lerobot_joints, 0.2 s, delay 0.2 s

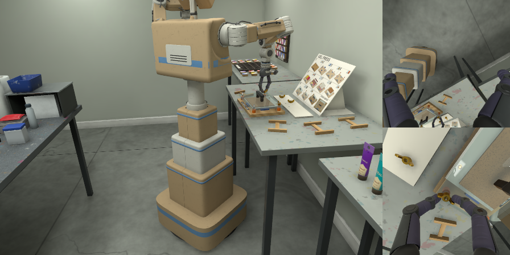R joints 96 23 -118 91 -64 4 -14, 411 -222 892, 0 0 -100, -99 15 0, 21, tips 0 -19 146, 0 19 147. L joints 142 44 -140 90 -81 35 -47, 391 429 1130, 0 0 -100, 98 18 0, 126, tips 0 101 127, 0 -103 129. Torso joints 557. Base. Camera -1158 -1090 1412, 65 65 -40, 68 -73 -6
{"right_j1.pos": 96.1, "right_j2.pos": 23.1, "right_j3.pos": -118.1, "right_j4.pos": 90.8, "right_j5.pos": -63.7, "right_j6.pos": 4.4, "right_j7.pos": -14.0, "right_grip.pos": 17, "right_thumb_x.pos": 0.0, "right_thumb_y.pos": -18.9, "right_thumb_z.pos": 146.1, "right_index_x.pos": 0.0, "right_index_y.pos": 18.7, "right_index_z.pos": 146.7, "left_j1.pos": 142.5, "left_j2.pos": 43.5, "left_j3.pos": -139.8, "left_j4.pos": 89.8, "left_j5.pos": -81.4, "left_j6.pos": 34.7, "left_j7.pos": -46.6, "left_grip.pos": 100, "left_thumb_x.pos": 0.0, "left_thumb_y.pos": 101.1, "left_thumb_z.pos": 126.5, "left_index_x.pos": 0.0, "left_index_y.pos": -102.7, "left_index_z.pos": 128.7, "t1.pos": 556.8, "forward.pos": 0.0, "left.pos": 0.0, "turn_left.pos": 0.0}

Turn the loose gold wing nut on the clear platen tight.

{"right_j1.pos": 92.4, "right_j2.pos": 24.3, "right_j3.pos": -112.2, "right_j4.pos": 89.5, "right_j5.pos": -68.1, "right_j6.pos": 1.5, "right_j7.pos": 34.2, "right_grip.pos": 17, "right_thumb_x.pos": 0.0, "right_thumb_y.pos": -19.1, "right_thumb_z.pos": 145.9, "right_index_x.pos": 0.0, "right_index_y.pos": 18.0, "right_index_z.pos": 146.8, "left_j1.pos": 142.1, "left_j2.pos": 43.7, "left_j3.pos": -139.8, "left_j4.pos": 90.0, "left_j5.pos": -81.1, "left_j6.pos": 34.4, "left_j7.pos": -46.3, "left_grip.pos": 100, "left_thumb_x.pos": 0.0, "left_thumb_y.pos": 101.7, "left_thumb_z.pos": 125.9, "left_index_x.pos": 0.0, "left_index_y.pos": -102.6, "left_index_z.pos": 128.8, "t1.pos": 559.3, "forward.pos": 0.1, "left.pos": 0.1, "turn_left.pos": 0.0}
